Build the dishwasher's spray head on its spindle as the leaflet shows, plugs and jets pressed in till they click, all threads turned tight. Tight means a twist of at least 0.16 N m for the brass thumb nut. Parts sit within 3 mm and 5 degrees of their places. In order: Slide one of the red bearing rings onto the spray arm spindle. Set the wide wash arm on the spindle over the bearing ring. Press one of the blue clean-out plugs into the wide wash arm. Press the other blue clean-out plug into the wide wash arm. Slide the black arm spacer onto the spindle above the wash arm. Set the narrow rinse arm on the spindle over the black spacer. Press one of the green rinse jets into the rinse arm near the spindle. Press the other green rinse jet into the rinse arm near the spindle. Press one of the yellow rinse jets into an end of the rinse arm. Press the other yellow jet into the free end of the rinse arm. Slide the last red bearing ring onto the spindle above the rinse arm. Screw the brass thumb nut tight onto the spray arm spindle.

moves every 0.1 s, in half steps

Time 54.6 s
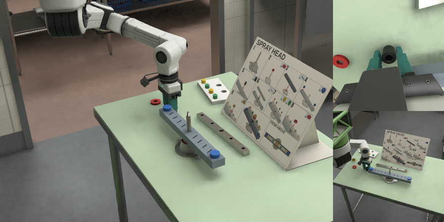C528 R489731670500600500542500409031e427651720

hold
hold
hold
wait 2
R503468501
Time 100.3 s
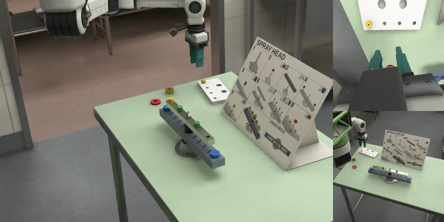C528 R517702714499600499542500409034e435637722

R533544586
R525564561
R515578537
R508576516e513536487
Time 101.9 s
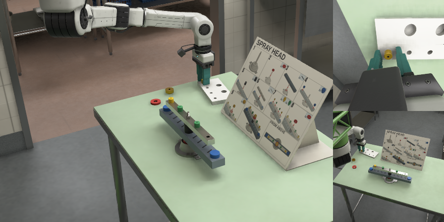C528 R522729728499600500542500409034e443651717

R500500500500500500474
R500500500
hold
hold
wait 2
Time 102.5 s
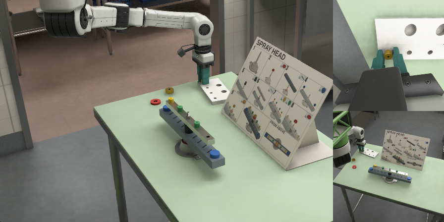C528 R522729728499600500542500409018e443651717

hold
hold
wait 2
R499466496
R500432487e490462514
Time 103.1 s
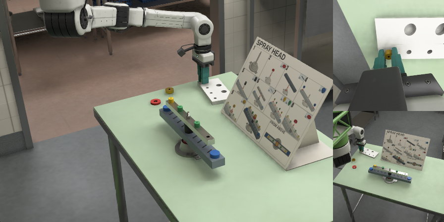C528 R522727728499600500542500409017e442650717

R499422458e486456515
R499434427500500500500
R498448406
R497460396
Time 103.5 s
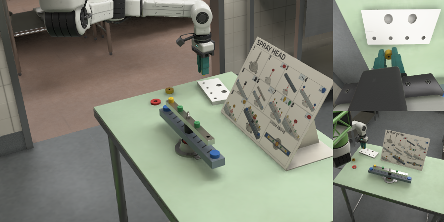C528 R522712714500600501542500409017e440642720

R497470391e515488499
R499474389e522488497
R498478387e527496493
R498480387e534500489
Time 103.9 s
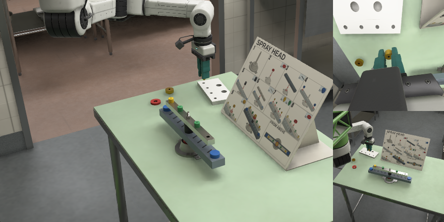C528 R521707691500600501542500409017e444641719

R499482389e540498487
R499482389
R496482387
R498482387
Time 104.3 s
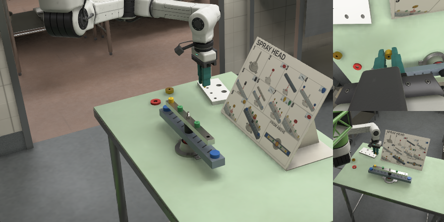C528 R521703668500600500542500409017e453641715

R499482389e563500468
R499482389e568498463
R497482389e570496458
R497482389e572498451
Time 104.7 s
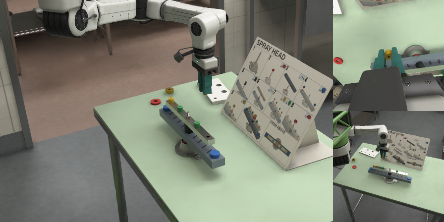C528 R520699647500600500542500409017e467640707

R499482389e574498444
R498482387e574500437
R499482389e572498432
R497482389e569498424
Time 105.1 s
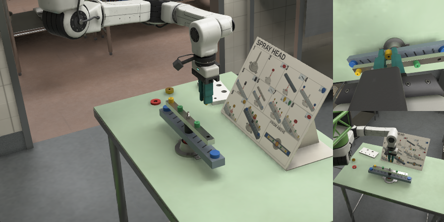C528 R519695621500600500542501409017e483640694

R499482389e566494421
R497482389e563494416
R497482391e558492409
R497482398e549490414
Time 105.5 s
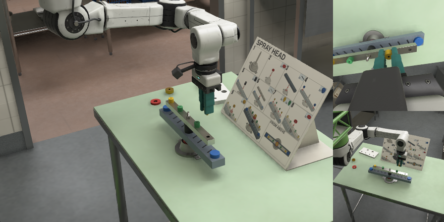C528 R519692597499600501542501409017e497639676

R499484414
R499488435
R499494465
R500498487
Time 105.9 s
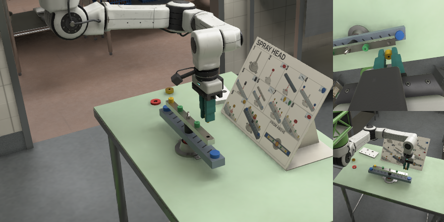C528 R518689583500600500542501409017e502637663

hold
hold
R498524501
R496548501
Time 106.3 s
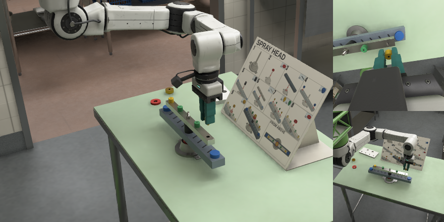C528 R518693583500600500542500409017e502638663

R498554501
R499544503
R500532500e497510503
R500524500
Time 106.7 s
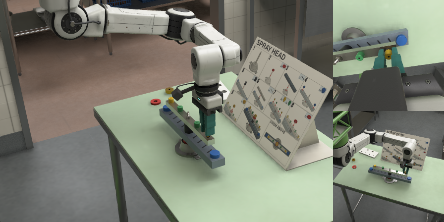C528 R518701583500600500542500409017e501644664

R500518500
R500520500
R500520500
R500520500
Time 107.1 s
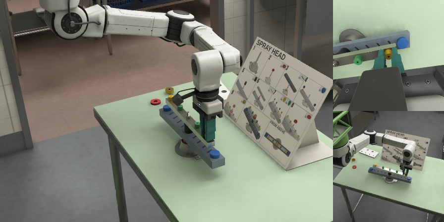C528 R518705583500600500542500409017e501646663

R500518500
R499522498
R499520498
R499516498
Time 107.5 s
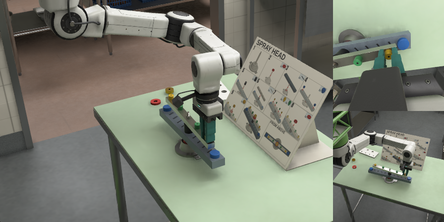C528 R518707583500600501542501409017e500647663

R500504500
R500490500
R500482500
R499478498
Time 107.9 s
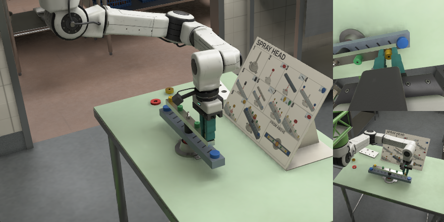C528 R518704583500600500542500409017e501646664

R499482498
hold
R500496500
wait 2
R500502500
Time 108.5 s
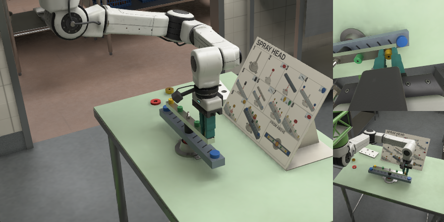C528 R518703583500600500542500409017e501645664

R500506500500500500514
hold
R500502500
hold
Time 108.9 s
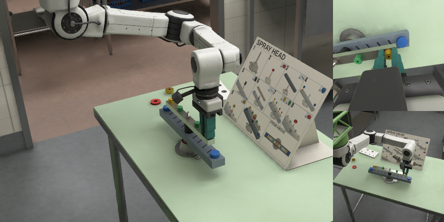C528 R518704583500600499542500409017e500646664

hold
hold
R498494501
R496468508e503478508
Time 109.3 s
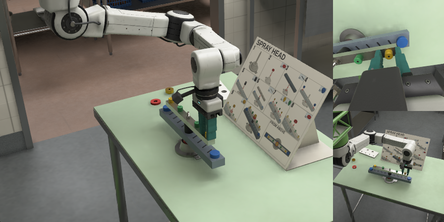C528 R518703583500600500542500409031e500646664

R493444523500500500525e500466519
R485446556e484470552
R477468588e463486580
R474488606e448494596
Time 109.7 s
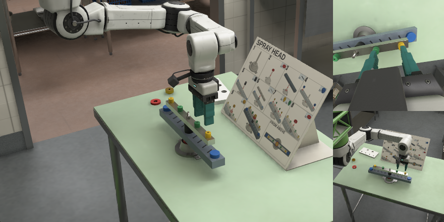C528 R515694594500600499542499409056e497640675

R471502609e436504597
R471512609e428504594
R470518607
R470520607503500501500
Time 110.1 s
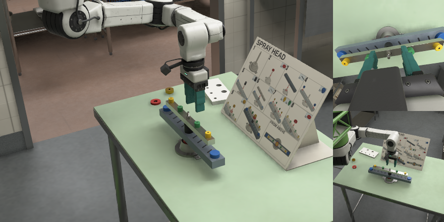C528 R510695614500600499542499409056e482641695

R468520606
R465518604e404500572
R463518605e396494568
R459516604e390494562
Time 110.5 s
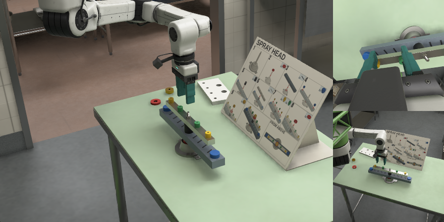C528 R503700637500600500542500409056e461642711

R456516601e386494555
R451514601e382492546
R451512601e381490536
R449514599e379488528
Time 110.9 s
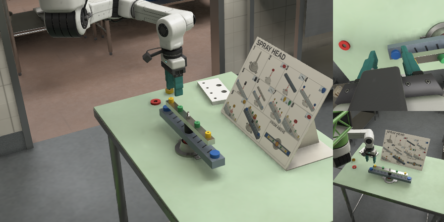C528 R494703658500600500542500409056e436641721

R449516599e382486518
R449518599
R450522597
R451532594
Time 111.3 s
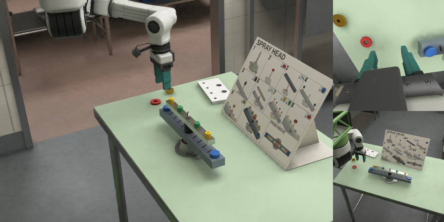C528 R483707680500600500542500409056e411639723

R453542587e412504489
R464562569e441516488
R475578546e468530487
R489578523e488538489
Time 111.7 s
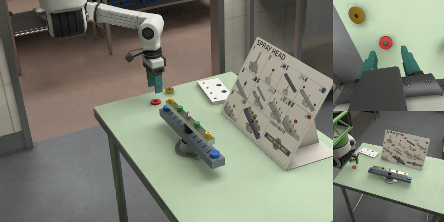C528 R474720697500600500542500409056e398642721

R496562508e499532492
R500536500
hold
hold
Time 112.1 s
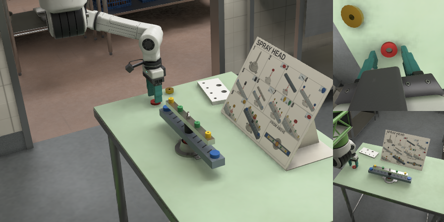C528 R474729698500600500542500409056e398647720

hold
R501516497
R501532497500500500472
R501526497
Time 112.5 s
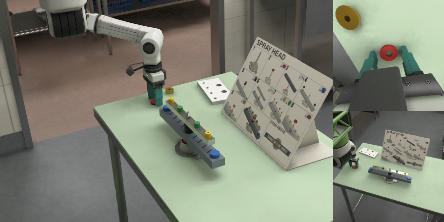C528 R474733698500600500542500409056e398649719

hold
hold
hold
hold
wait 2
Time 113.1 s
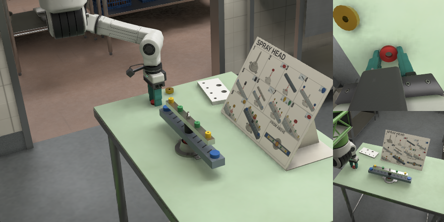C528 R474733698500600500542500409039e399650719

R503468497
R508436487
R520422464
R531424441e547470516
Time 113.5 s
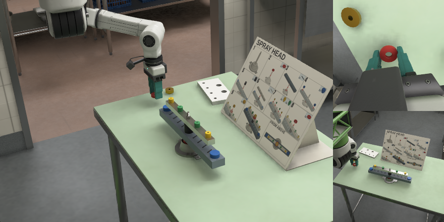C528 R476723694500600500542500409039e400645721

R542434425e570480514
R545446415e583492510
R546456411e592498505
R545458409e601500498
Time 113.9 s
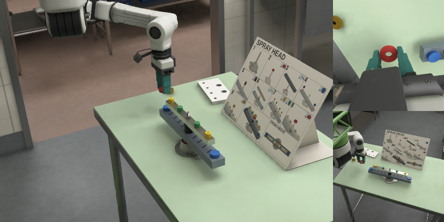C528 R485711677500600500542500409039e417642723

R545458407e605500492
R542458406e609498485
R538456405e609494478
R533456404e609490472
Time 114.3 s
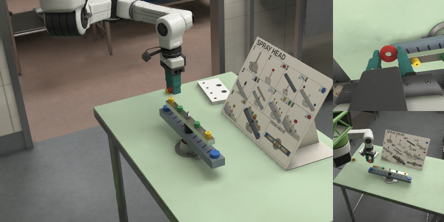C528 R494702657500600500542501409039e440642720

R530458401
R528460400
R523460399
R521462398e602488440
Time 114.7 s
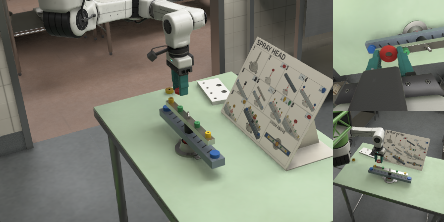C528 R500693636499600501542501409039e464640710

R521466400e598482433
R521470404e589482432
R515476419
R511482439
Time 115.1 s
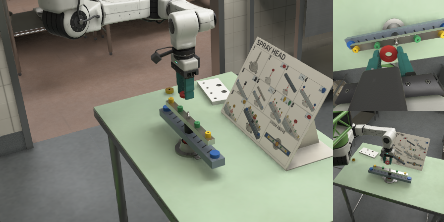C528 R504686617500600501542501409039e483637695

R506490466
hold
hold
hold
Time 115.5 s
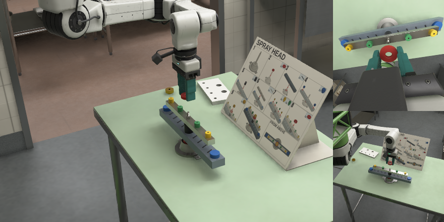C528 R505685612500600500542500409039e486636692

hold
R500528500
R500554500
R500560500
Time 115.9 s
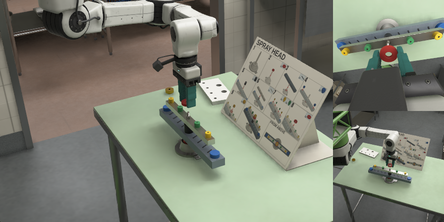C528 R505693612499600500542500409039e485640692

R500550500
R500538500e494514502
R498526501
R500520500
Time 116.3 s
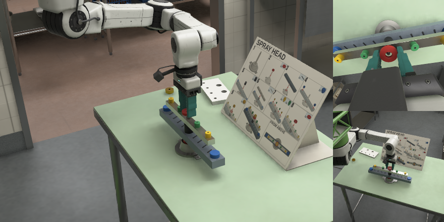C528 R504700612500600500542500409039e484644692

R500520500
R500520500
R498518501
R500512500
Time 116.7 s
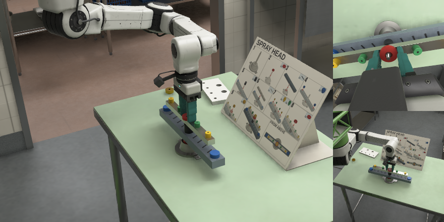C528 R505704612500600500542500409039e483647692

hold
hold
R500502500500500500514
hold
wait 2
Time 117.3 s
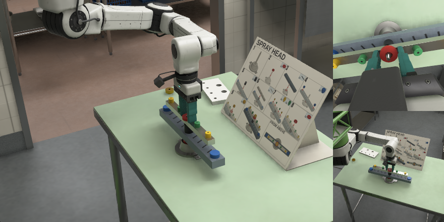C528 R505704612500600500542500409041e483647692

hold
hold
R499484503500498500500
R497456511500494500500
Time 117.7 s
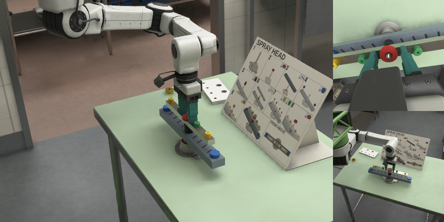C528 R505703613500600500543500410053e483646692

R493442536500488500500
R487452570500482500497e451470556
R483474594500480500500e425480572
R482494605500480500500e406494573
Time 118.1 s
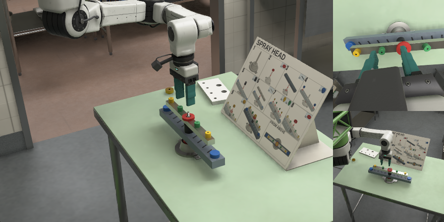C528 R502694626500600500553500415053e473641703

R483506607500480500500e398500568
R482512605500478500500e397502558
R482514605501478502500e397498551
R483516607501480502500
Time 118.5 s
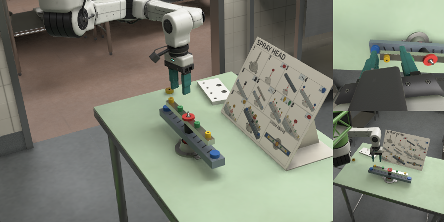C528 R499696648500600499565500424050e452641716

R483516607502480499500
R482516605502480499500
R481516606500480500500e407498518
R481518608500478500500e410492515
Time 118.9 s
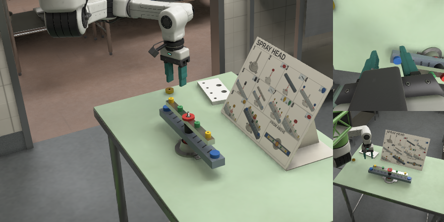C528 R495700671500600500576500435050e430642722

R483516607500478500500
R482516605500480500500
R482518605502480499500
R482520605503480501500
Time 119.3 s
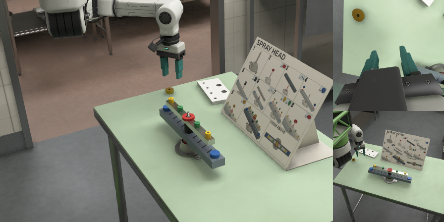C528 R492703691500600499584500445050e414642723

R484526602501480502500e457502498
R484536598500478500500e463508496
R486554585502480499500e472522492
R489574561502482499500e486536490
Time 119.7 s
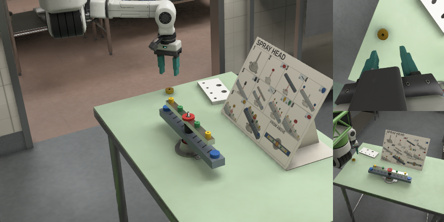C528 R488712714500600500592500461050e407645722

R494578534500488500500e496540489
R497568511502494499500e501536489
R501546502502498499500e502522493
hold
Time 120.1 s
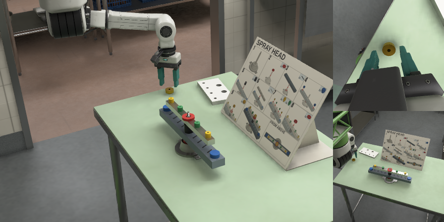C528 R488725718500600500594500466050e407652720

R500504500
hold
hold
R499512496
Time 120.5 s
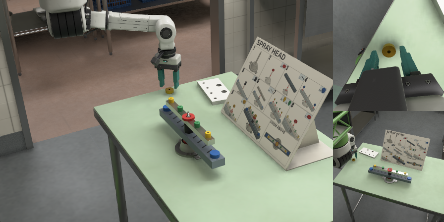C528 R488727718500600500594500466050e407652720

R498524494
R499528496
R499524498
hold
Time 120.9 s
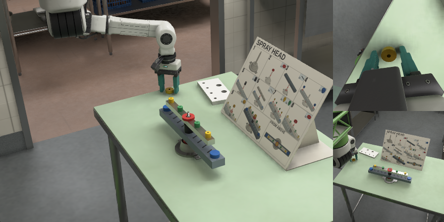C528 R487732718500600500594500466050e407655719

hold
hold
R500500500500500500472
hold
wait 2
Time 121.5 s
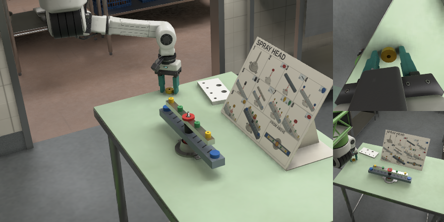C528 R487732718500600500594500466043e407655719

hold
hold
hold
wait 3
R502466493500502500500
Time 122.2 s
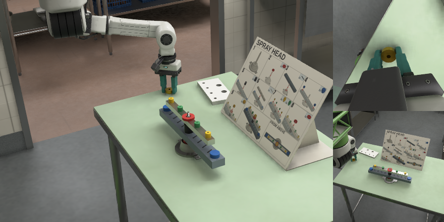C528 R487732718500600500594500466033e407655719

R503434484
R507420458500504500500e503460514
R512428429500508500500e515466512
R516438410500508500500e527476510
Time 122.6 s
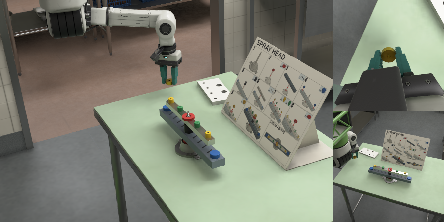C528 R489720711500600500593500464033e408649721

R516448402498508501500e538486506
R516458398498508501500e547494503
R518462395500508500500e558494502
R519466392500508500500e568494501
